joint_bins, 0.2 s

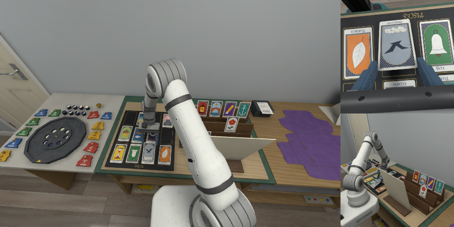R joints -29 51 100 18 58 19, 428 271 74, -51 3 -86, 6 100 -1, 70. Torso joints 594. Base. Head 0 48. Camera 3 150 803, 67 0 -74, 0 -100 0

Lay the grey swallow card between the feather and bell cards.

129 136 122 128 126 126 159 128 128 128 128 128 128
